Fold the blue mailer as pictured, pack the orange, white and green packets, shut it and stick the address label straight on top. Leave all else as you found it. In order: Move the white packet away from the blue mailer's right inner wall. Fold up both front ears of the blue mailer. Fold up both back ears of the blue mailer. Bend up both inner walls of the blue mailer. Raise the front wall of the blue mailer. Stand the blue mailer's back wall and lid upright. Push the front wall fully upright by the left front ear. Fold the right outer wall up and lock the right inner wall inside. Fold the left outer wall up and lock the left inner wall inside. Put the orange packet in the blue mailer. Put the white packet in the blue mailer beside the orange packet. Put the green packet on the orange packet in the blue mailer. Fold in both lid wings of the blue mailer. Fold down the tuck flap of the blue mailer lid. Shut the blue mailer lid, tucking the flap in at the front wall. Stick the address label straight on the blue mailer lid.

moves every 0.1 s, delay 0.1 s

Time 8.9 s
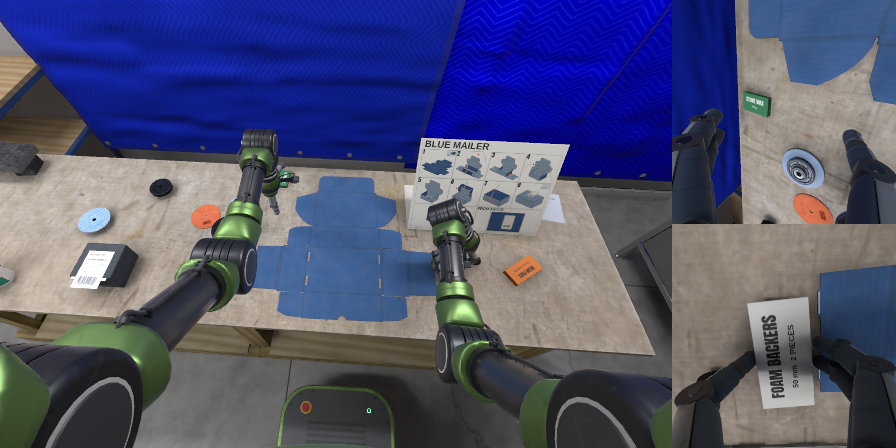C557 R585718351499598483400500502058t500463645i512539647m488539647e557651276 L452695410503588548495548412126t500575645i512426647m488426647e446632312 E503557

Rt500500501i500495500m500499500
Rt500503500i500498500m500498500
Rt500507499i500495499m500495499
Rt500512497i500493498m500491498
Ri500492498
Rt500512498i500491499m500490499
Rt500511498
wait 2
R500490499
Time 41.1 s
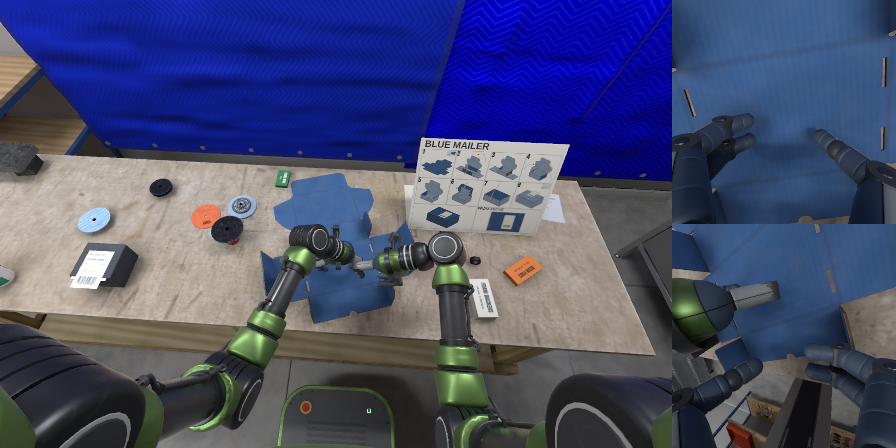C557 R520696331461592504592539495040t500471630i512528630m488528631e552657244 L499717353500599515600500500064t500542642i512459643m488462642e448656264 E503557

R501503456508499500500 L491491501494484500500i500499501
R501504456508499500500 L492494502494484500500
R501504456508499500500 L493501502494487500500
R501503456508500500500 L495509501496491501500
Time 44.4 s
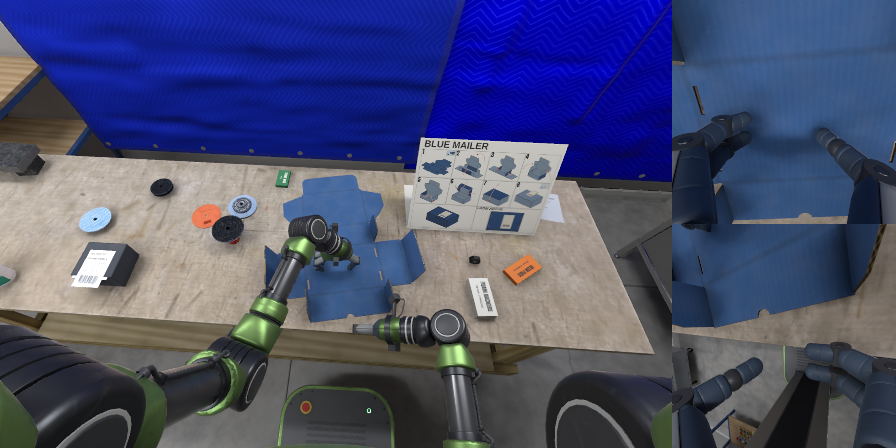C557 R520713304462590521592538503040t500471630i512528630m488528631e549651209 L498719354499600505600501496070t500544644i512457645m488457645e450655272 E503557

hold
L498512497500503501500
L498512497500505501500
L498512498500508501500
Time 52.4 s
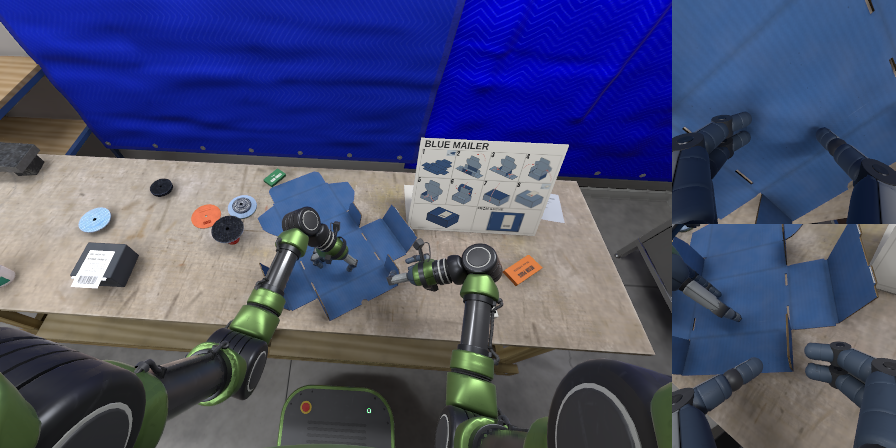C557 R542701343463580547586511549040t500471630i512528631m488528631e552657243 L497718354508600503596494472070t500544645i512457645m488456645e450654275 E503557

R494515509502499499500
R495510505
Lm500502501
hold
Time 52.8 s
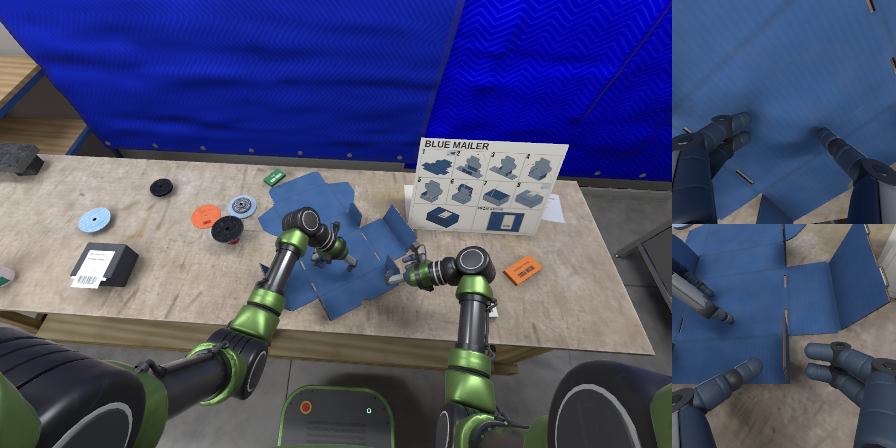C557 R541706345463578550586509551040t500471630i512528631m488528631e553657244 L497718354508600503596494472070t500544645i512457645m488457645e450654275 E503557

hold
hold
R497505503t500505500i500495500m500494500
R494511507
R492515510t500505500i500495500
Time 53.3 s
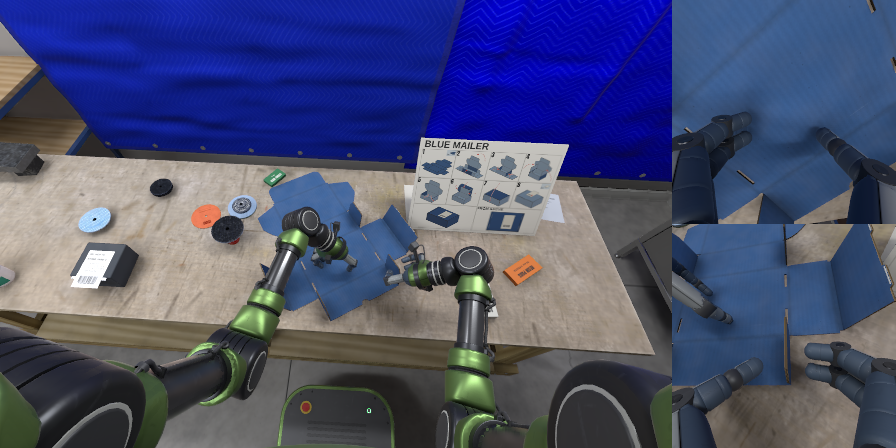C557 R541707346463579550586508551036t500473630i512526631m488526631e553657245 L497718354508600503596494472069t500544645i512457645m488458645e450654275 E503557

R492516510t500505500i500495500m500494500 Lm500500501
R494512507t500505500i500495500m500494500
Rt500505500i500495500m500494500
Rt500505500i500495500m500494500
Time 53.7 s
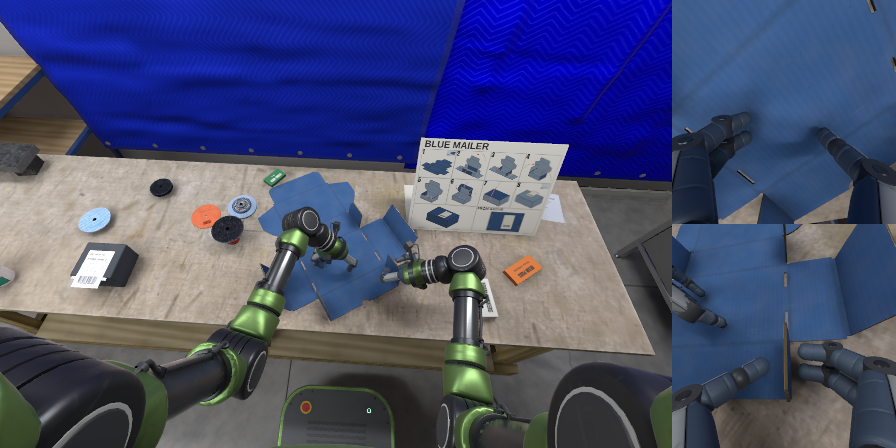C557 R539712349463579549586508551025t500478630i512521631m488520631e553657247 L497718354508600503596494472069t500544645i512457645m488458645e450654275 E503557

Rt500505500i500495500m500494500
Rt500505500i500495500m500494500
Rt500505500i500495500m500494500
Rt500505500i500495500m500494500
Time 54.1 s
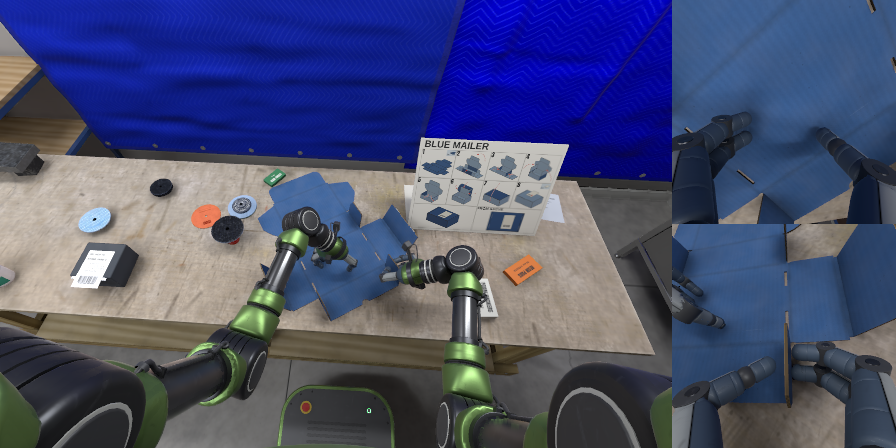C557 R538712349463579549586508551011t500485630i512514631m488512631e553657248 L497718354508600503596494472069t500544645i512457645m488458645e450654275 E503557

Rt500505500i500495500m500494499 Lm500499500
Rt500505500i500495500m500494499
Rt500505500i500495500m500499499
R499499497500502500500t500500499i500495499
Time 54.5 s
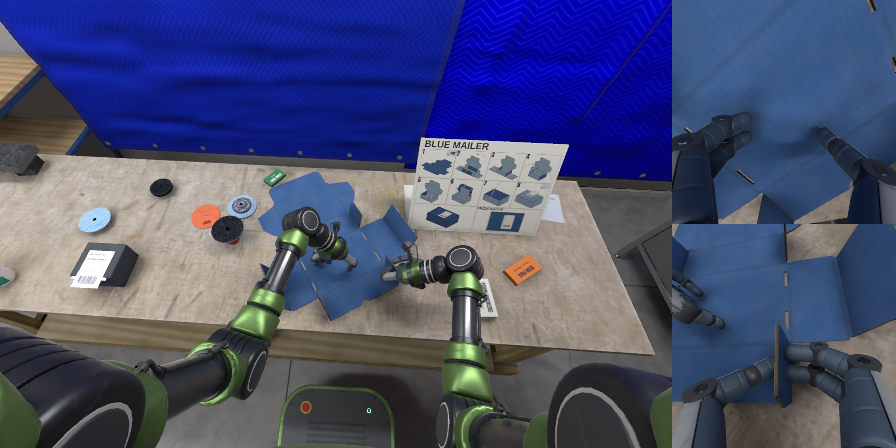C557 R538712349463579549586508551002t500489630i512509631m488508631e553657248 L497718354508600503596494472070t500544645i512457645m488457645e450654275 E503557

R498500493500504500500t500506495i500496497m500494496
R497500487500507500500t500511491i500492494m500489493
R496499480500510500500t500516488i500490492m500486491 Lm500499501
R494499473500514500500m500487492
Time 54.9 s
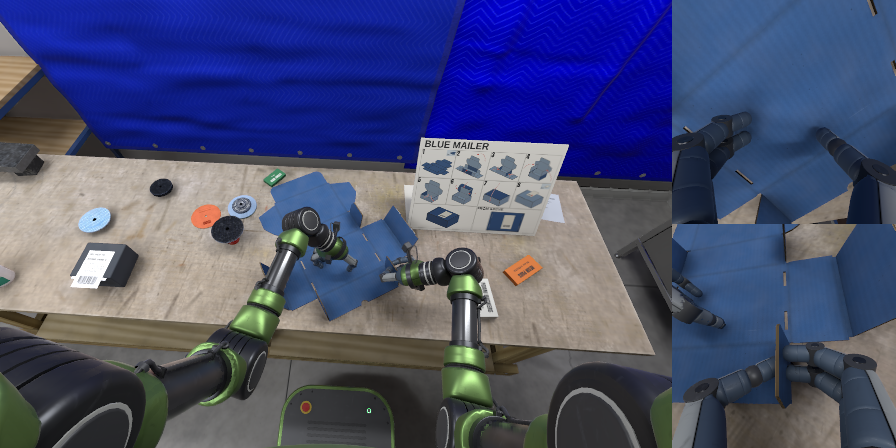C557 R538712347465579551588508547000t500491628i512507630m488507630e552657242 L497718354508600503596494472070t500544645i512457645m488456645e450654275 E503557

R492499468500517500500t500514490i500489493 Lm500501501
R489499464500519500500 Lm500502501
R487499462501520500500 Lm500503501
R485499463501520501500
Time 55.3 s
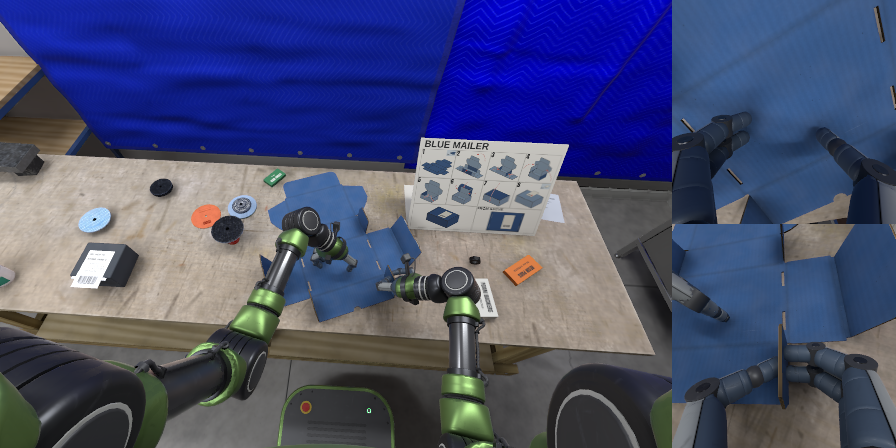C557 R536712338475579556595508530000t500492628i512507630m488507630e549656226 L497718354507600503596494473071t500544645i512457645m488454645e450654275 E503557

R484499465501520501500 Lm500504500
R485499469500518501500
R486499473500516500500 Lm500505500
R489499479500512500500
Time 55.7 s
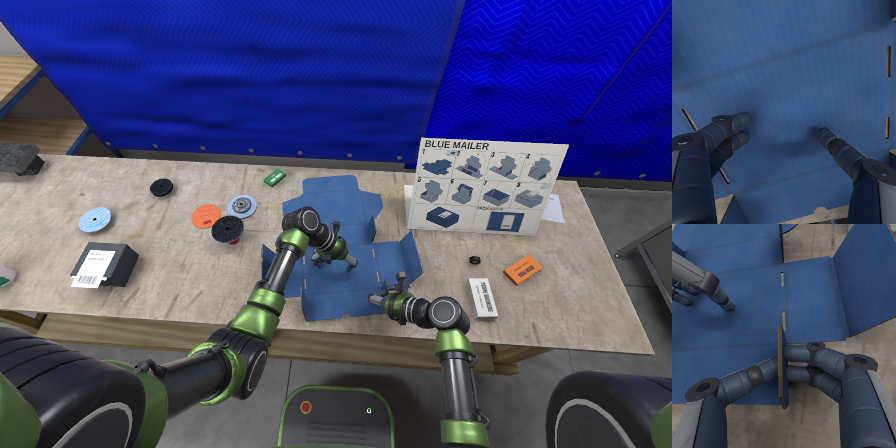C557 R532712329486579560599508512000t500492628i512507630m488507630e550652214 L497718354507600503596494472071t500544645i512457645m488455645e450653275 E503557

R491499485501508501500
R495499491 Lm500504501
hold
R498499498500500500500
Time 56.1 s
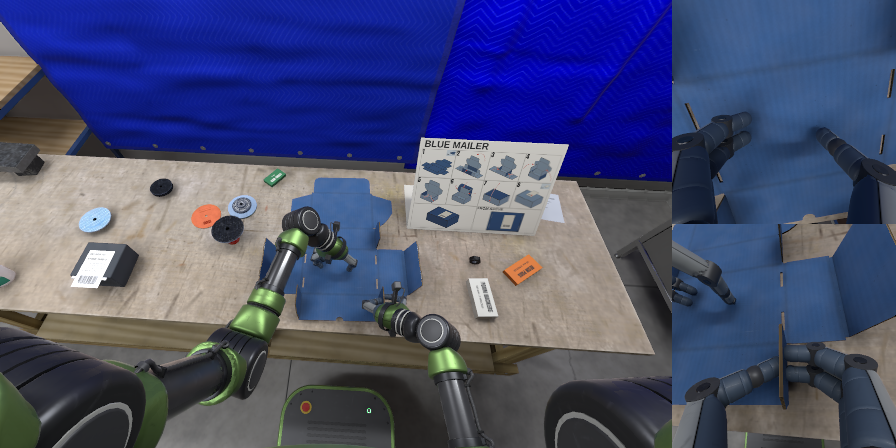C557 R529712324493578562600508501000t500492628i512507630m488507630e554650206 L497718354507600503596494472070t500544645i512457645m488457645e450653275 E503557

R499499499
hold
hold
hold
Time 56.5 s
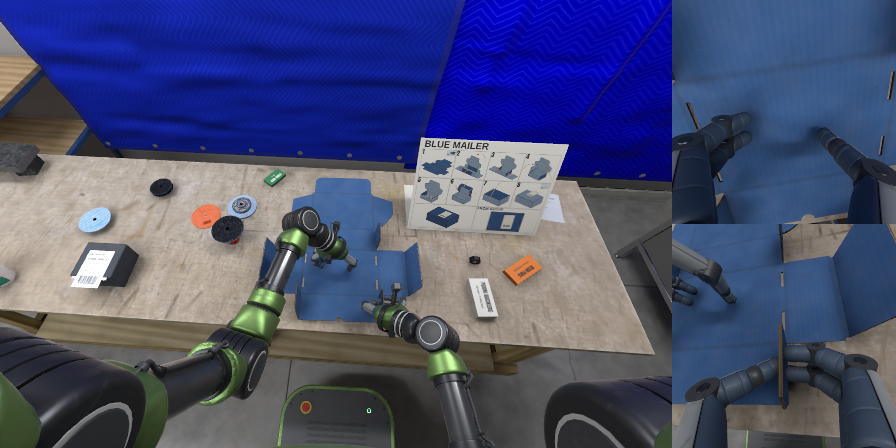C557 R529712324493579561600508500000t500492628i512507630m488507630e554650206 L497718354507600503596494472070t500544645i512457645m488457645e450653275 E503557

hold
R499498499
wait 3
Rt500515489i500487491m500485491 L501506498502500505500
Rt500517487i500485490m500484489 L501510498503500510500
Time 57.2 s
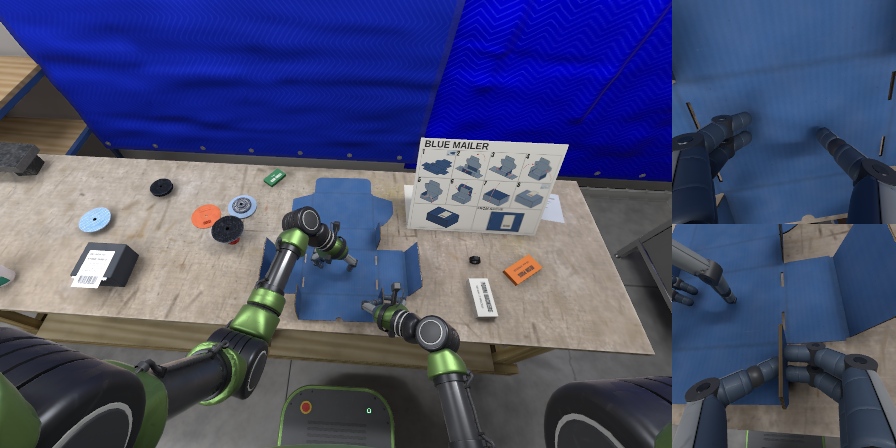C557 R529712324493579561600508500000t500492628i512507630m488507630e554650206 L497718354507600503596494472070t500544645i512457645m488457645e450653275 E503557

Rm500483489 L501514498503500510500
L501515498502500507500
R499497501497500500500i500484489 L499515498m500501500
R499497502494500501500
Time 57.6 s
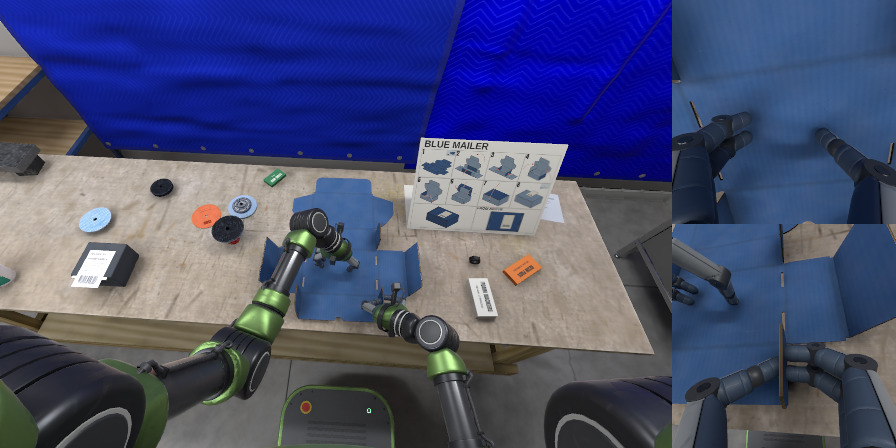C557 R529712324493579561600508500000t500492628i512507630m488507630e554650207 L498719355499600506596502472068t500543644i512457645m488458646e452653276 E503557

R499495505489500501500 Lt500502501
R499494507485499501500
R499494510481499501500
R500494511479499501500 Lt500503502
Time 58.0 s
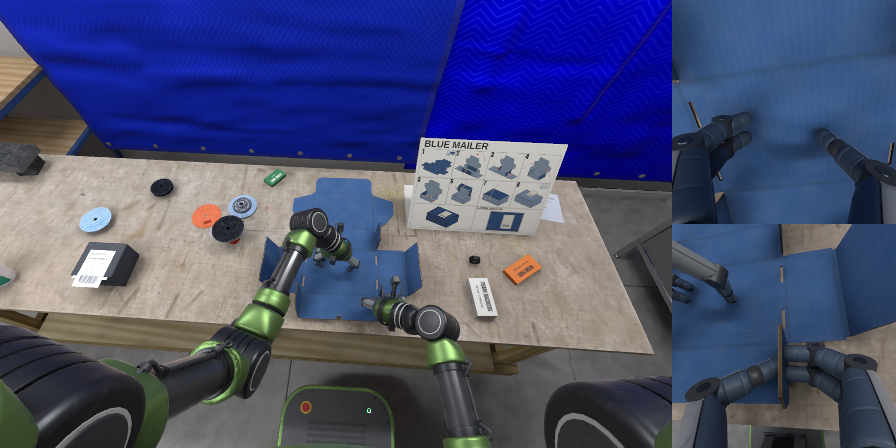C557 R529712326493585552600509499000t500492628i512507630m488507631e554651211 L498719355500600506596502472068t500543643i512457645m488457645e452653277 E503557

R500494512477500501500
R500495513477500501500 Lm500501501
R500495514476500501500
R500496514477500502500 Lt500504502
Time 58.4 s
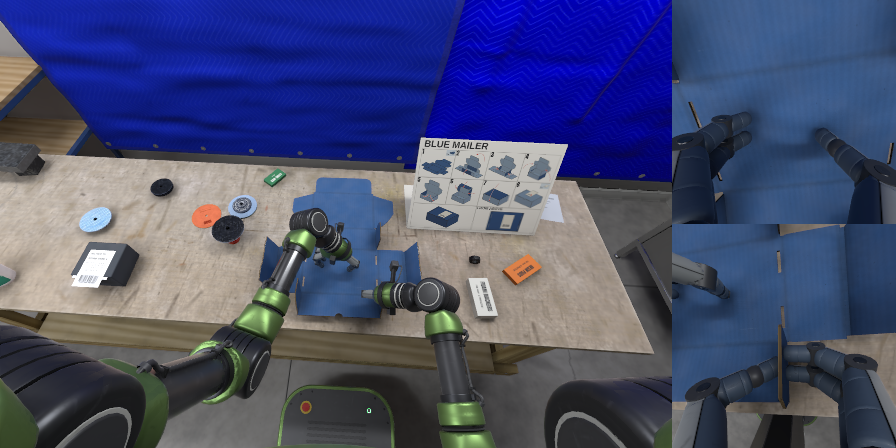C557 R529711329492595529600509497000t500492628i512507630m488507631e553656226 L498719355500600506596502472068t500543643i512457645m488457645e452653277 E503557

R500497514477500502500
R500497513479500502500 Lm500501501
R500498510484500501500 Lt500505502
hold
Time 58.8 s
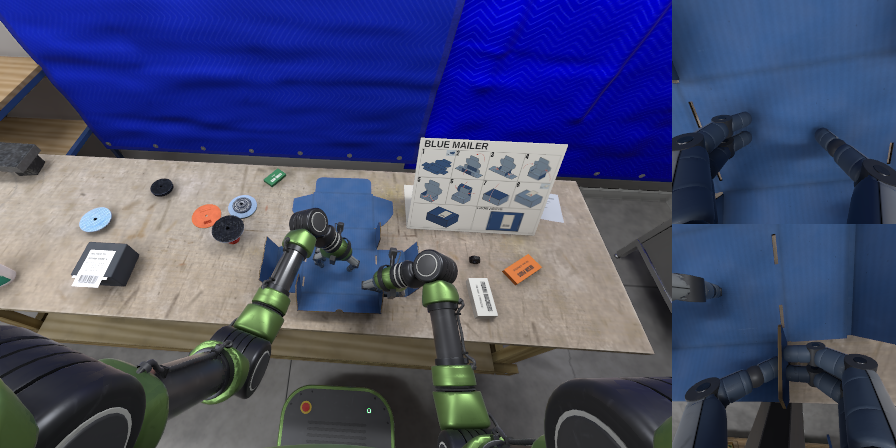C557 R529710331491599510599509495000t500492628i512507630m488507631e553657237 L498719355500600506596502472068t500543644i512457645m488457645e452653277 E503557

Ri500485490m500482487 Lt500505502
hold
Lt500506502m500500501
hold
R499499502499499501500
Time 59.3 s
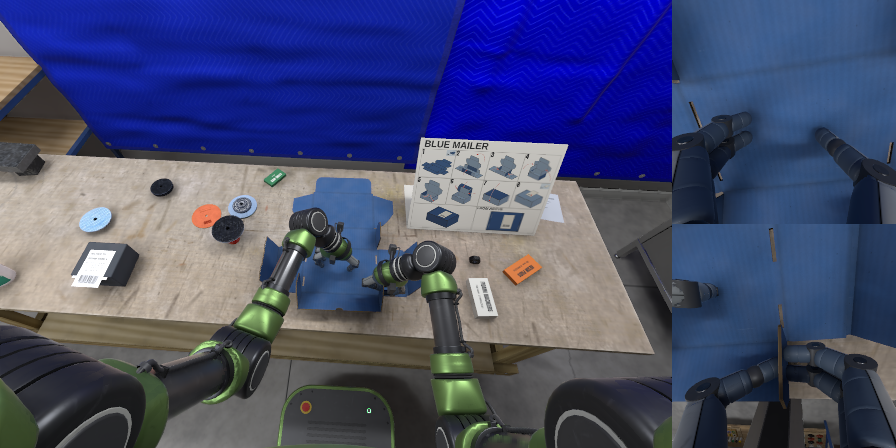C557 R530710332491600504599509494000t500492628i512507630m488507631e553657242 L498719355500600506596501473068t500543644i512457645m488458645e452653277 E503557

R499499505494499501500
R499500508488500501500
R499500511482500502500 Lt500506501m500499500
R499501513479500502500 Lt500507501
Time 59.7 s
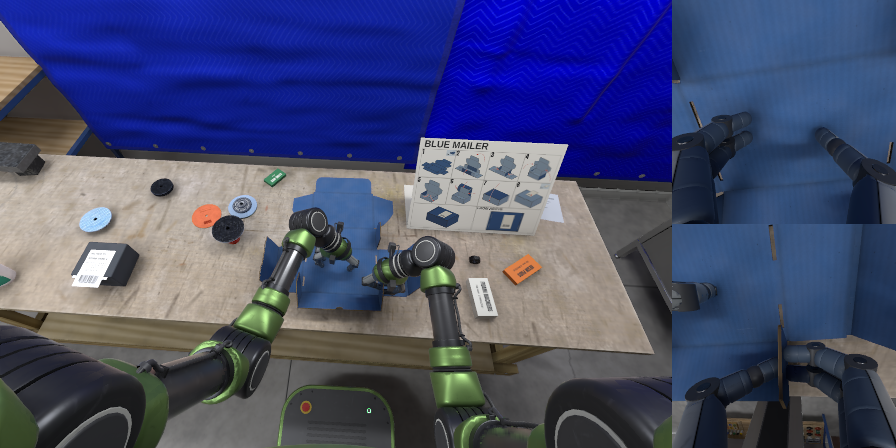C557 R530710333491600496599509494000t500492628i512507629m488507631e553657249 L498719355500600506596501473068t500543645i512457645m488458646e452653277 E503557

R499502514477500502500 Lm500498500
R499503514477500502500
R499503512478500501500
R499503511481500501500
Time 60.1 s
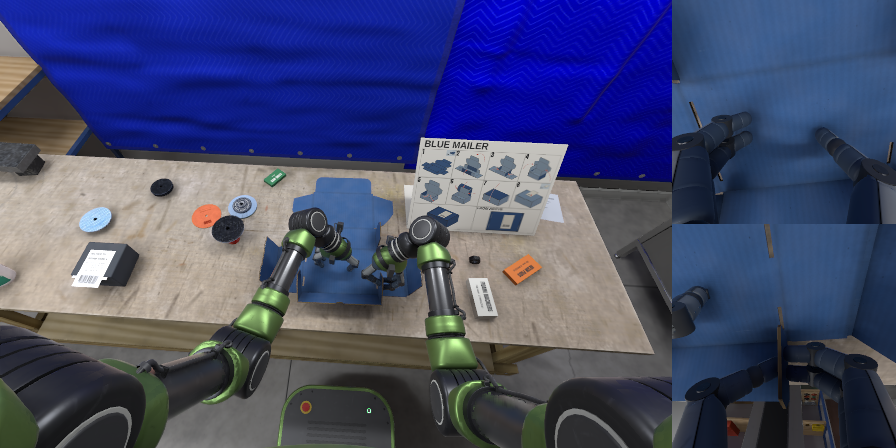C557 R530711336490596473599508492000t500492628i512507629m488507631e553655264 L498719355501600506596501473068t500543644i512457645m488458645e452653277 E503557

R499503508485500501500
R499502506 Lt500508501m500497501
hold
R499501502497501501500
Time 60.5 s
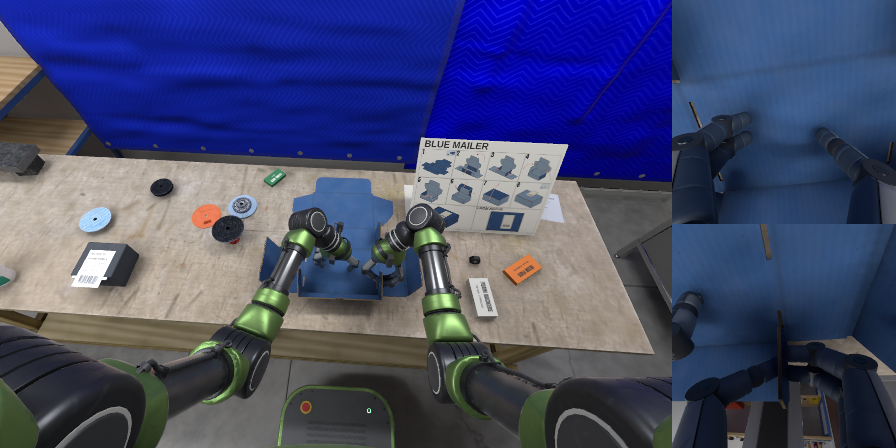C557 R530712337490592462599508491000t500492628i512507629m488507631e553653271 L498719355501600506596501472068t500543644i512457645m488458645e452653277 E503557

hold
hold
Rt500517488i500485491m500482486 Lt500508500m500496500
hold
hold
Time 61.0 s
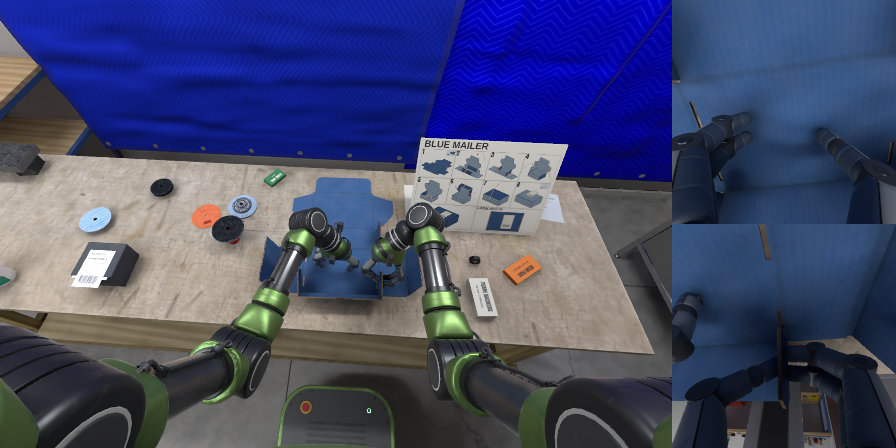C557 R530712337489591460599508491000t500492628i512507629m488507631e553653272 L498719355500600506596501472069t500544644i512457645m488458645e452653277 E503557

R499502504499500501500 Lm500495501
R499504506498500501500
R499506509
R499508511
R500510511 Lt500509502m500495501
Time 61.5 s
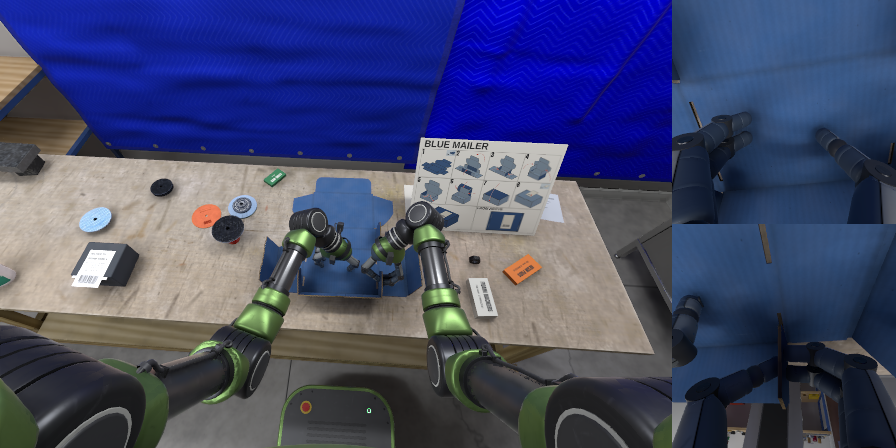C557 R530712339489590459599508491000t500492628i512507630m488507630e553652276 L498719355500600506596502473069t500543643i512457645m488458645e452653277 E503557

R500510511501501500500
R500510509502501500500 Lm500494501
R499509507
R499507505
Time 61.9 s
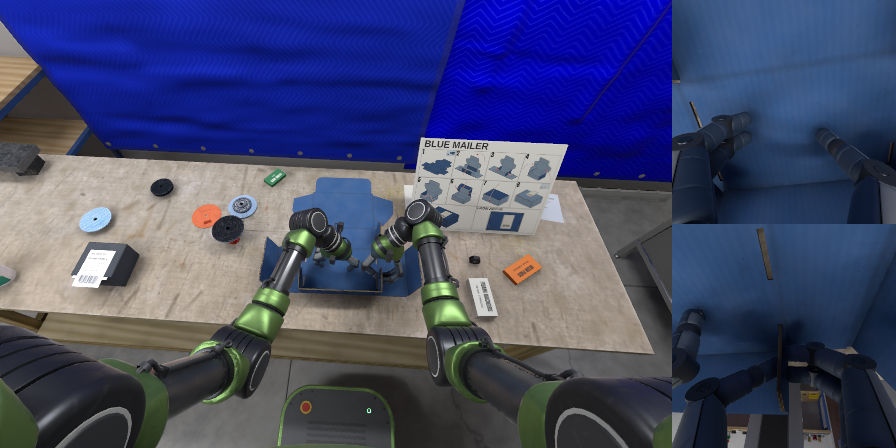C557 R530714341489590459599508491000t500492628i512507631m488507629e553651278 L498719355500600506596501473069t500543644i512457645m488457645e452653277 E503557

hold
Rt500516488i500485488m500482489 Lt500510501
hold
hold
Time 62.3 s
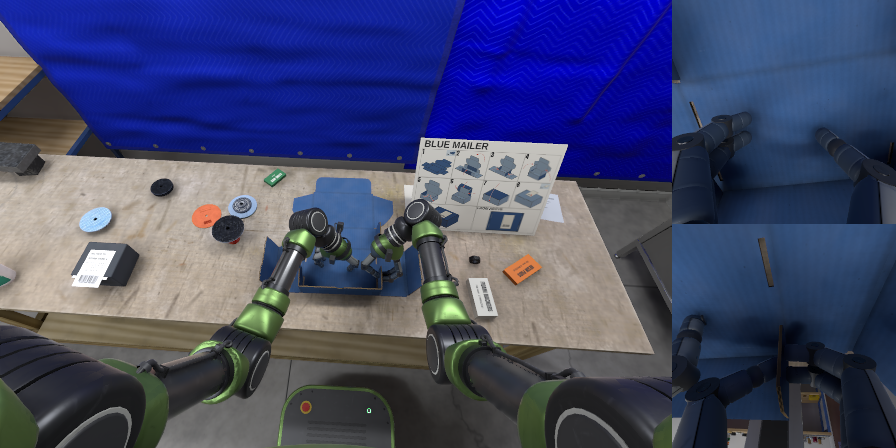C557 R530715342489591459599508491000t500492628i512507631m488507628e553651279 L498719355500600506596501473069t500543644i512457645m488457645e452653277 E503557

R499500498505500501500t500509495i500492495m500490496 Lt500520501i500491501m500485501
R499495494509500500500t500500501i500499500m500499500 Lt500531499i500483501m500474500
R499492489514501500500t500498500i500501500m500501500 L499515496t500537497i500480501m500465498
R499491486517501500500t500497499i500503499m500501499 L500514495t500538494i500480501m500467494
R499491486519501500500t500498498i500505500m500500499 L501507494t500524495i500486501m500477494
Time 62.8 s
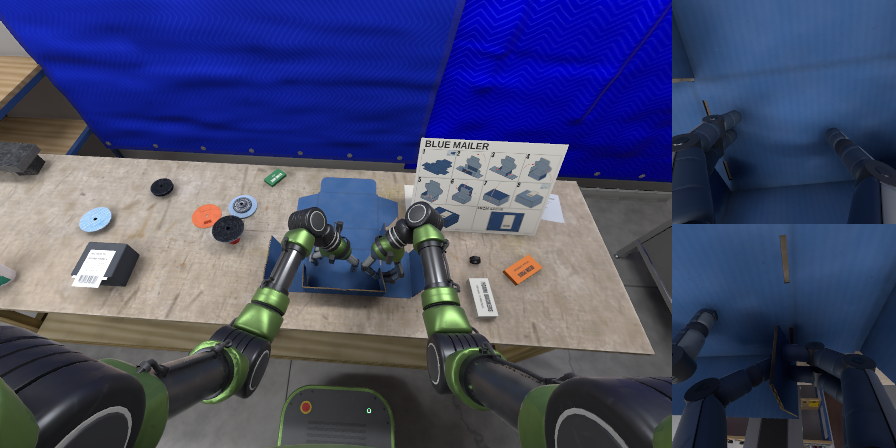C557 R530714340490593465599508492003t500489630i512507631m488512630e553653273 L498719355501600506596501473106t500562646i512443647m488434646e452653276 E503557

R500490488519500500500t500493499i500510500m500505499 L499497495t500513496i500489501m500493498
R498476496515500500500t500483500i500517500m500515500 L499487495t500505498i500490499m500508504
R497463505512500502500t500481500i500517500m500518500 L499480496t500501500i500490497m500512505
R494456513512500505500t500488501i500512500m500512501 L500480496500498501500t500494503i500496499m500509504
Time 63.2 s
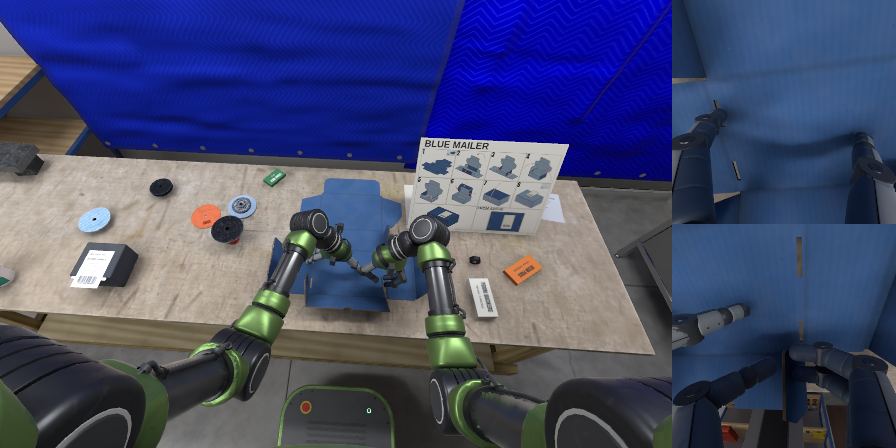C557 R529709337489598485599510493025t500478629i512520631m488521630e552656257 L497718353498600506596504473126t500585641i512425647m488419644e451654274 E503557

R491460519515500509500m500504501 L500487493500496500500t500491504i500502500
R489466523518499511500t500500501 L500494492500495500500t500491504m500502501
R488472525521499512500t500501500m500499500 L501498491500494500500
R487476527522499513500 L501499491500494499500i500501500
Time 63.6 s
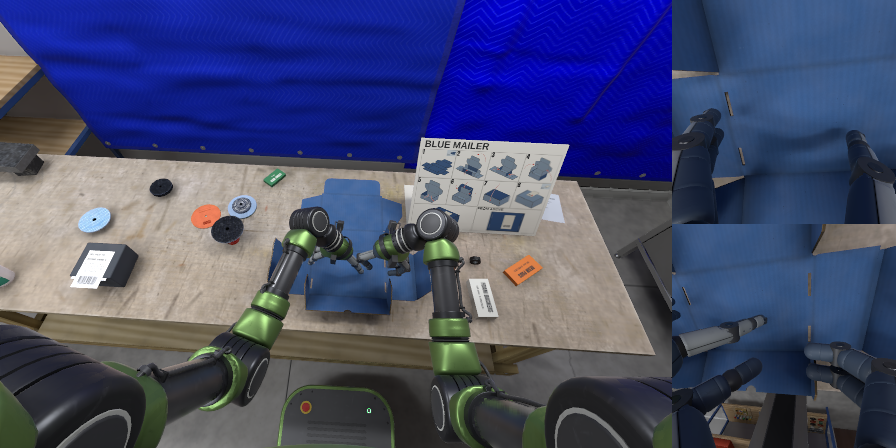C557 R527698342483598498598517495041t500470630i512528631m488529631e553656256 L497714352497600506597504476126t500577645i512425647m488425647e451654272 E503557

R487479530521499513500 L501499490500494499500t500499500
R489485538519499511500 L500499490500494499500
R492492547516499508500 L500499490500494500500
R495500555513499506500 L500500491500494500500
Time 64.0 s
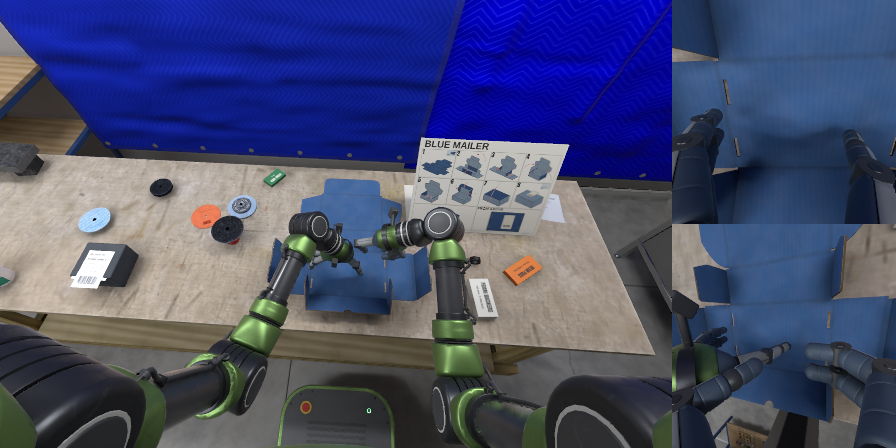C557 R522691354469593521595531503040t500471629i512528631m488528630e553656258 L498714349498600506598503483126t500575646i512426647m488426647e450655268 E503557

R497505559510499504500 L500500491500494499500
R499507560509499503500 L501499491500494499500
R499508560508500502500 L500499490500494499500
R500511559507500502500 L501499490500494499500
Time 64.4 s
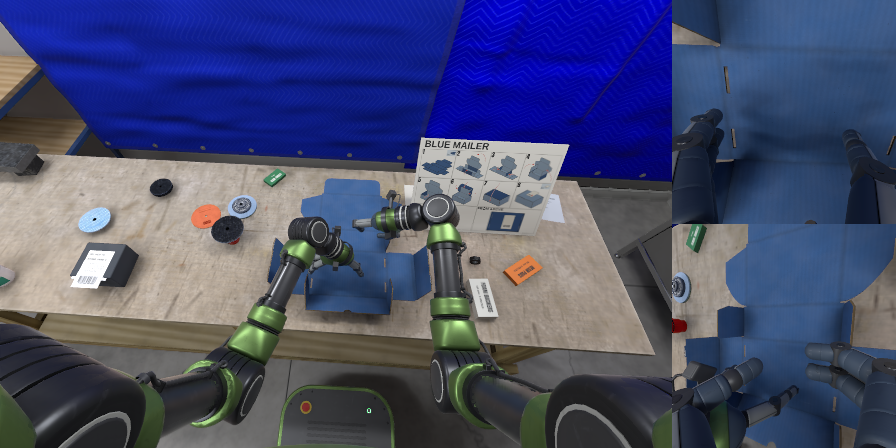C557 R522692372464588531593535508040t500471629i512528631m488528630e554653272 L498714346498600505599503489126t500575646i512426647m488426647e449656265 E503557

R500515558506500502500 L500500490500494500500
R501522554 L500506493
R501531548 L500513496500497500500
R501542532 L500519498
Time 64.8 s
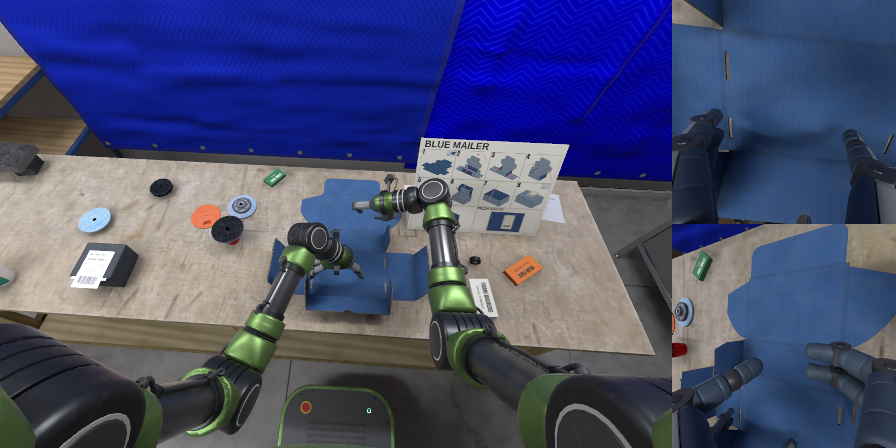C557 R522697390462585535592537510040t500471629i512528631m488528630e555646288 L498714344498600505600503495126t500575646i512426647m488426647e448656262 E503557

R501548517 L500521499
R500539504 L500522498
R500523499 L500520498
L499517497
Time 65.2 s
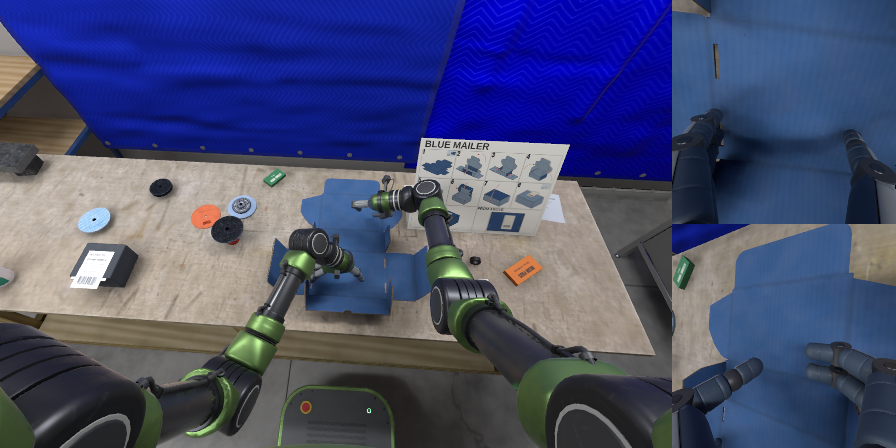C557 R522709396462585536592537510040t500471629i512528631m488528630e555641296 L498720344498600505600502496126t500576645i512426647m488426647e448656262 E503557

L498516497
R500502500500500499500 Lm500502500
Lt500498501m500503501
hold
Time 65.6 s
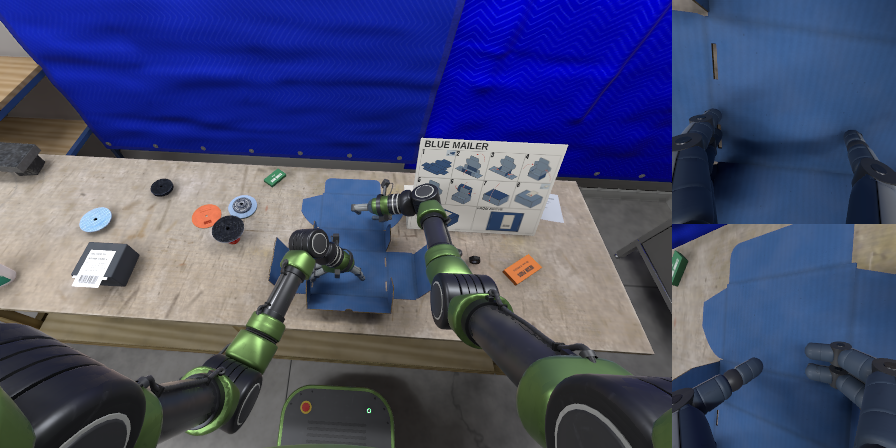C557 R522712397462585536593537510040t500471629i512528631m488528630e555640299 L499720346499600506600501496126t500576645i512425646m488424645e448656265 E503557

Lm500504502
hold
Lt500497502i500502501m500505502
R501500501
R501500502 Lm500506503
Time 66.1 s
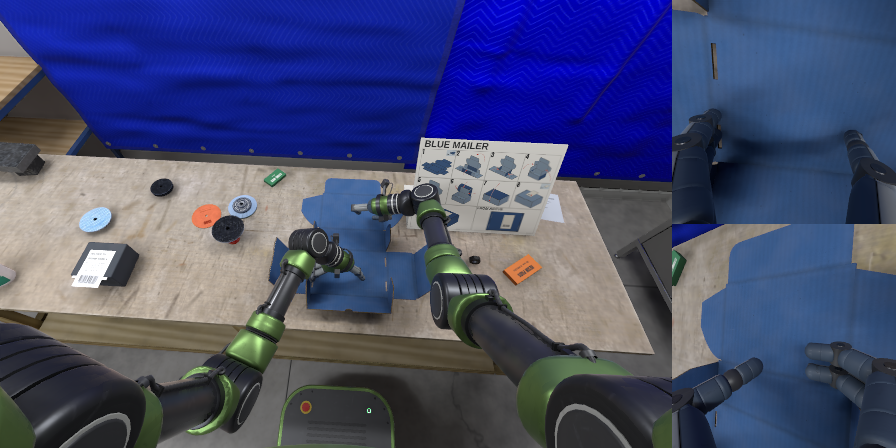C557 R522712397463585536593536510040t500471629i512528631m488528630e555640299 L499720346500600505600501496126t500576645i512425646m488424645e448656265 E503557

hold
Lt500496502i500502501m500506503
hold
Lm500507503
hold
Lm500508503
R503501500 L498508497t500495501i500503501
R507501499 L498494497
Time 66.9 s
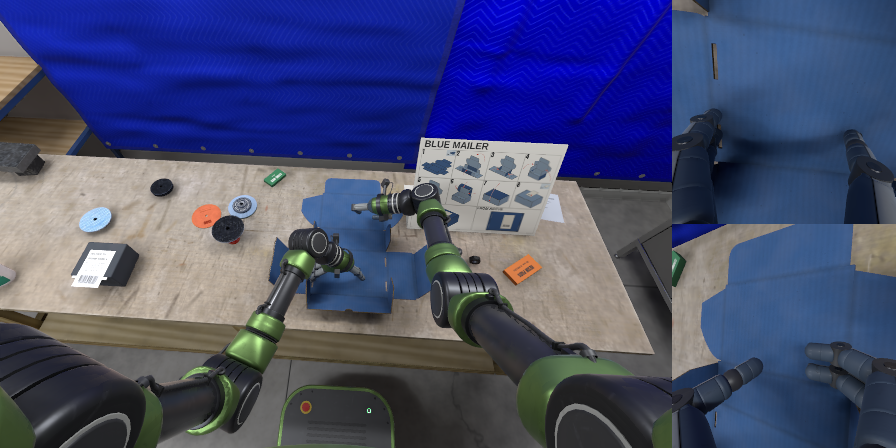C557 R522712398463585536593536510040t500471629i512528631m488528630e556639299 L499720346500600506600501496126t500576645i512426646m488424646e448656264 E503557

R512501498500501500500 L505488496500501502500m500508503
R515499496 L518488493m500507503
R516498494 L524494492500502501500t500496502i500499500m500503501
R517498493500501500500 L520506493t500502500m500497499
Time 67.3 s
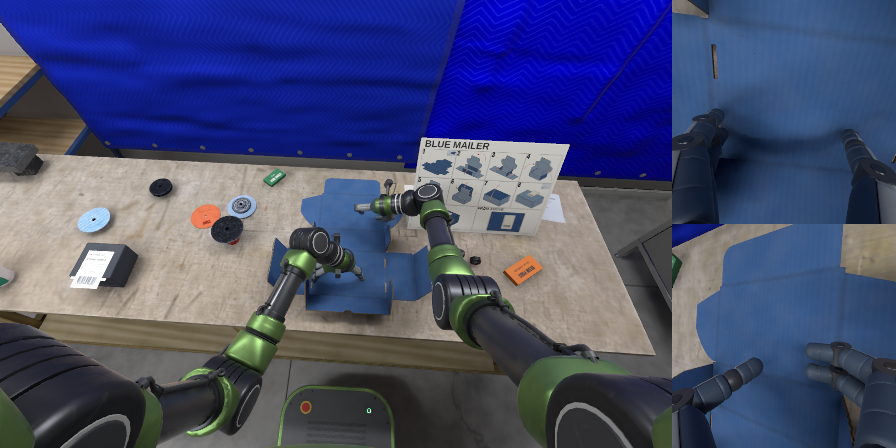C557 R525712396463586536593536510040t500471629i512528631m488528630e556640296 L500718343498600505600502495126t500572646i512428647m488431649e448656262 E503557

R514499494 L511516496500501500500t500503499m500495498
L504523498t500503499m500495498
L501521499t500502499
L498520498m500498499
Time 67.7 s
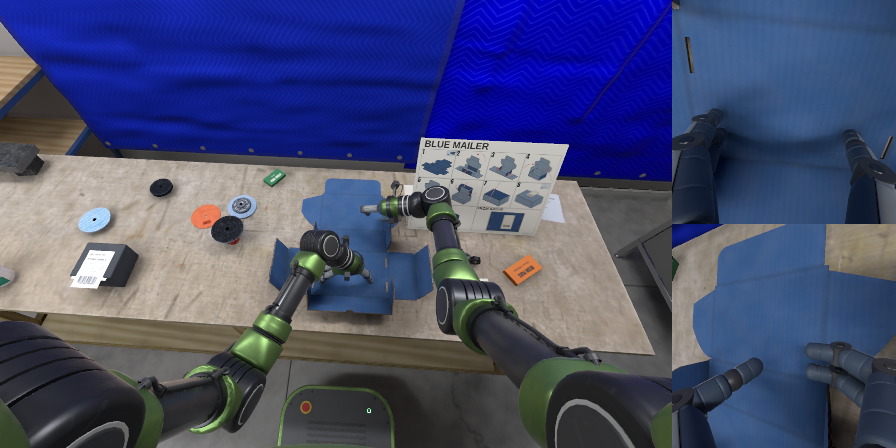C557 R530712396463585537593536509040t500471629i512528631m488528630e558641296 L505720343499600505600501494126t500575646i512426647m488427647e450656265 E503557

hold
Lm500499500
hold
R501501501 Lm500499500
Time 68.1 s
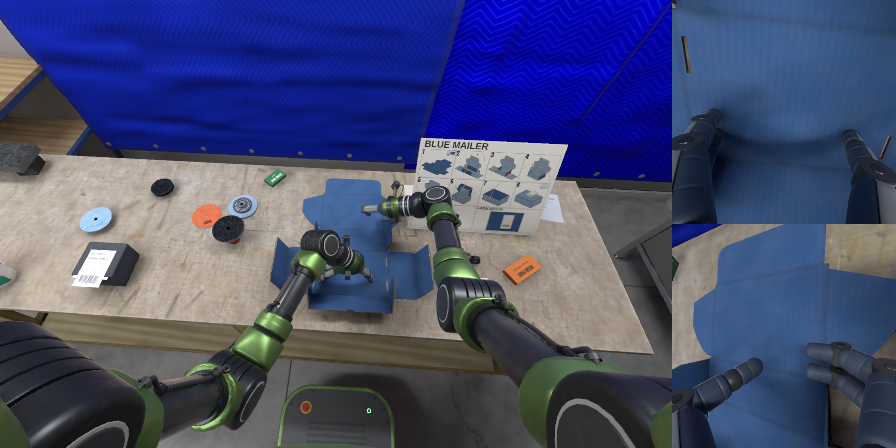C557 R530712396463585537593536509040t500471629i512528631m488528630e558641298 L506720344499600505600501494126t500574646i512426647m488426646e450656266 E503557

Lt500502500i500501500m500499500
R501504497
R501510492
R502510488 Lt500503499i500501500
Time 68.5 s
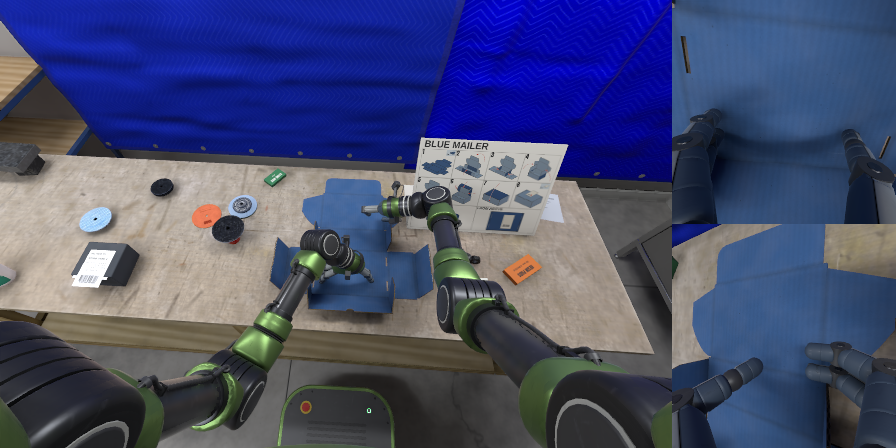C557 R530712396463585537593536509040t500471629i512528631m488528630e558641297 L506720344500600505600501494126t500574646i512426646m488426646e450656266 E503557

R501504487501500500500
R501496489
R500491490502500500500 Lt500503498
R500488490
